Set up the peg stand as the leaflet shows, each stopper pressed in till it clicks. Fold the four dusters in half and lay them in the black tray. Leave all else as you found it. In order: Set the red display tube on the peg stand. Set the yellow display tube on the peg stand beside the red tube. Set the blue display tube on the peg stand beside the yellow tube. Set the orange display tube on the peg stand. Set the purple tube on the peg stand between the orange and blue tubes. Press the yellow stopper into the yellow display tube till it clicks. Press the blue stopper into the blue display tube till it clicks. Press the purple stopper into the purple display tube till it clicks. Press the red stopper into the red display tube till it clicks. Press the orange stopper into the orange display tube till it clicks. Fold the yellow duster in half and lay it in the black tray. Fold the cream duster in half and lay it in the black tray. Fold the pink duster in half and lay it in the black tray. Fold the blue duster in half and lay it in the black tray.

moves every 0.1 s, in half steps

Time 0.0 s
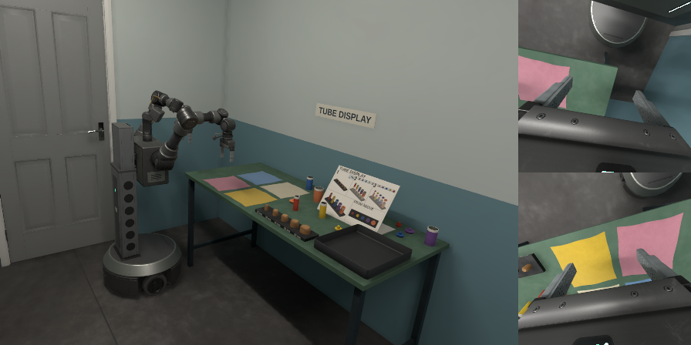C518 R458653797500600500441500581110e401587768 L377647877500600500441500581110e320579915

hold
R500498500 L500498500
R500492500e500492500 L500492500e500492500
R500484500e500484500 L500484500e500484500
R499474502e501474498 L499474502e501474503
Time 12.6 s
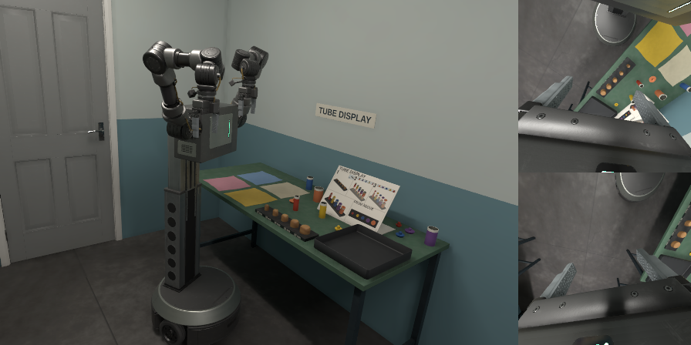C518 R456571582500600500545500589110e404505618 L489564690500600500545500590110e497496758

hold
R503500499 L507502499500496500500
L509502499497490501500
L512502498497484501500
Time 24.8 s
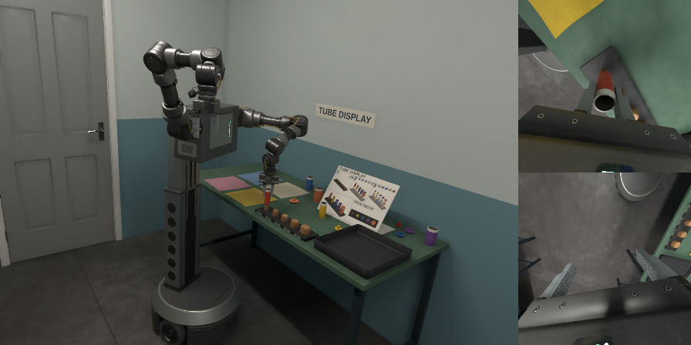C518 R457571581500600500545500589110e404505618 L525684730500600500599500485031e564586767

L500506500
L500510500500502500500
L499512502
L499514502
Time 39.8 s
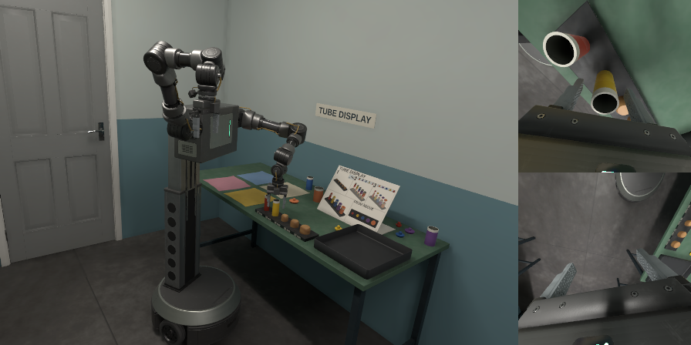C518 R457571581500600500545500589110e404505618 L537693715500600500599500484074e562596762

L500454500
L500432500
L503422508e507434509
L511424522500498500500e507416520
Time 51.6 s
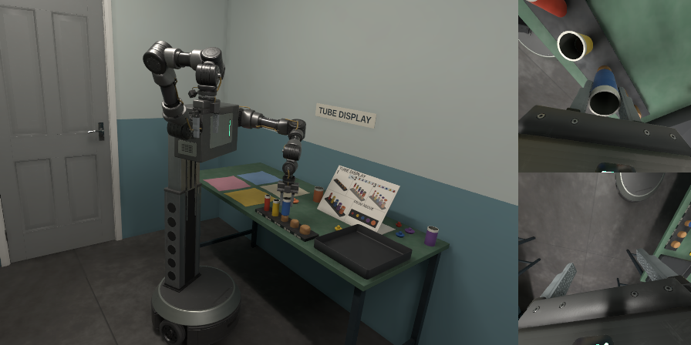C518 R457571581500600500545500589110e404504618 L550684699500600500599500484044e559589752

L499514502
L499514502e499500502
L499512502498500499500
L500512500
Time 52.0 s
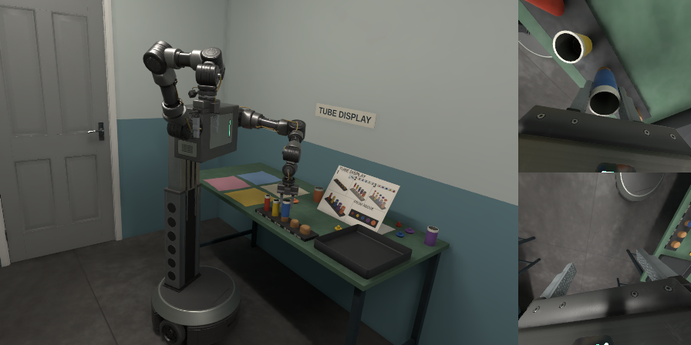C518 R457571581500600500545500589110e404505618 L550687699500600500599500484044e559590752

L500512500
L502514501
L502512501
L502512501
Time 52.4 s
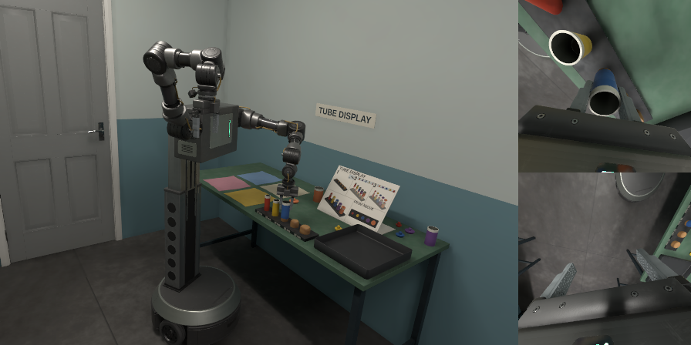C518 R457571581500600500545500589110e404505618 L550689699500600500599500484044e559592752

L500512500
L500512500
L500512500
L501512498
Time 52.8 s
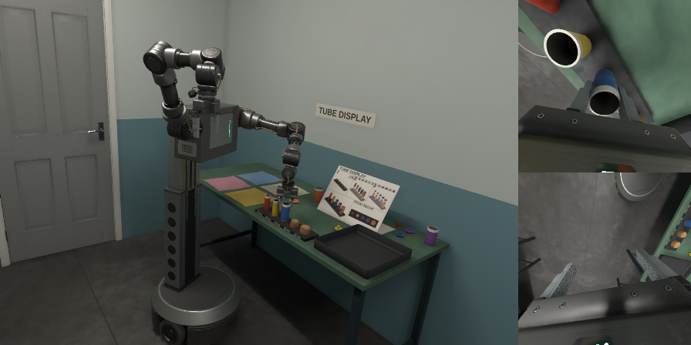C518 R457571581500600500545500589110e404505618 L550692699500600500599500484044e558594752

L501514498
L500514500
L502512501
L500500500
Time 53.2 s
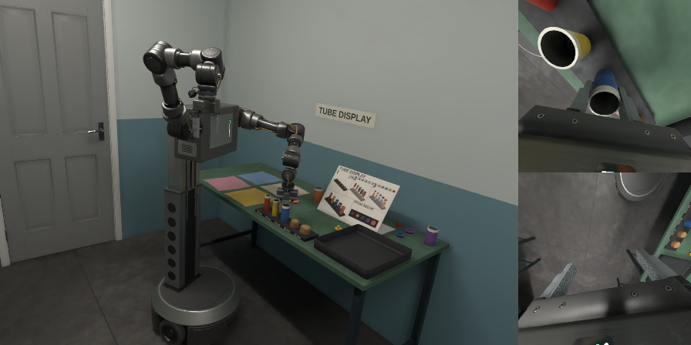C518 R457571581500600500545500589110e404505618 L550694699500600500599500484044e558595751

hold
hold
L502500501
hold
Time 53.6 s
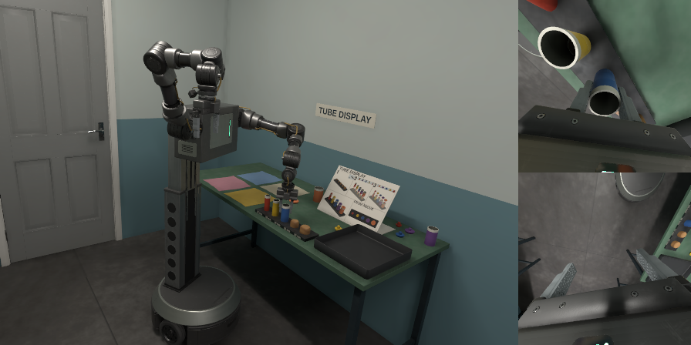C518 R457571581500600500545500589110e404505618 L550694699500600500599500484044e558595752

hold
L500500500500500500540
L502500501500500500540
L502500501500500500539
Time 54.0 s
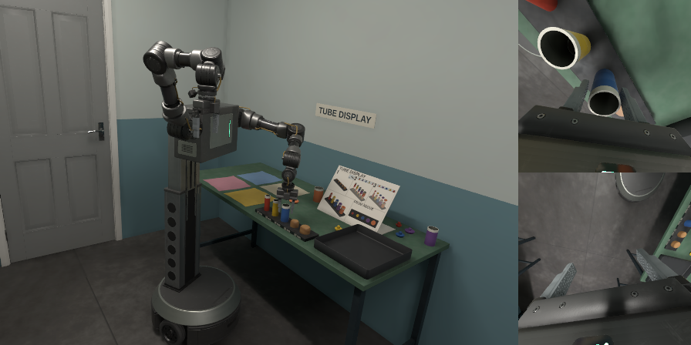C518 R457571581500600500545500589110e404505618 L550694699500600500599500484064e558595752

hold
hold
hold
hold
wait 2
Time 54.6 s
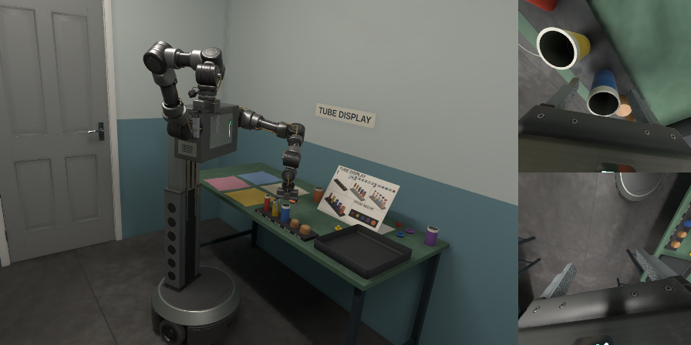C518 R457571581500600500545500589110e404505618 L550694699500600500599500484088e558595752

L500490500
L500472500
L500448500
L497430501
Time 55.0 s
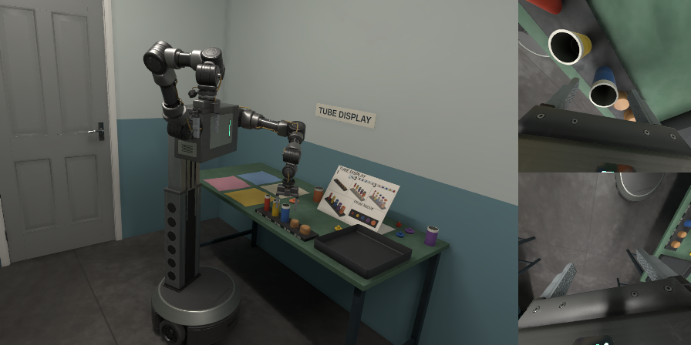C518 R457571581500600500545500589110e404505618 L550687699500600500599500484088e559592753

L503422510500498500500
Re500500500 L509426525500496500500e512430524
L519444549502492501500e515434543
L529466572502488501500e520452567
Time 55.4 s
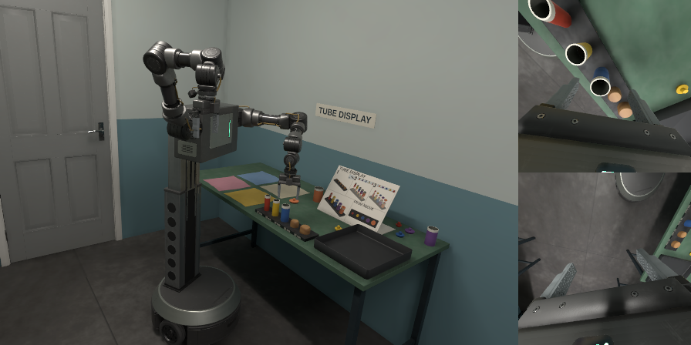C518 R457571581500600500545500589110e404505618 L552674705500600500599500488088e561580758

L536486592500484500500
L539496600500482500500
L540500603500482500500
L540500603502482501500
